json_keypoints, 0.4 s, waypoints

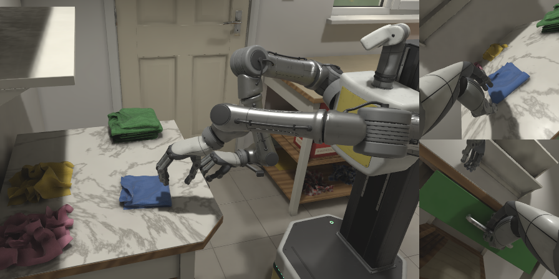R 634 -101 709, 72 0 -69, 69 0 72, 0, tips 18 45 132, 24 59 134, 6 59 133, -11 60 132. L 776 99 877, 17 -5 -98, -96 23 -18, 41, tips 14 -22 134, 25 -80 136, 7 -80 136, -12 -80 131. Base. Camera 979 898 1457, -30 -82 -49, -95 32 5
{"right": {"points": [548.0, -101.1, 792.0, 627.4, -100.6, 701.5, 641.3, -100.5, 715.9], "thumb": [17.8, 45.0, 131.8], "index": [23.8, 59.1, 133.7], "middle": [6.0, 59.2, 133.4], "ring": [-11.1, 60.4, 131.7]}, "left": {"points": [756.0, 104.4, 994.8, 747.0, 106.0, 871.3, 805.7, 91.7, 882.1], "thumb": [13.9, -22.0, 134.1], "index": [25.1, -79.6, 135.6], "middle": [6.7, -79.6, 135.7], "ring": [-11.6, -80.3, 131.4]}, "base": [0.0, 0.0, 0.000]}

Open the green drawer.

{"right": {"points": [517.6, -100.8, 795.2, 596.9, -100.5, 704.6, 610.8, -100.5, 719.0], "thumb": [19.9, 70.1, 120.8], "index": [21.8, 45.1, 128.7], "middle": [6.0, 53.2, 131.3], "ring": [-11.0, 54.9, 129.1]}, "left": {"points": [755.1, 104.4, 995.5, 746.2, 106.0, 871.9, 804.9, 91.6, 882.8], "thumb": [14.3, -22.4, 134.1], "index": [25.1, -79.8, 135.6], "middle": [6.0, -79.2, 135.6], "ring": [-11.6, -80.4, 131.4]}}
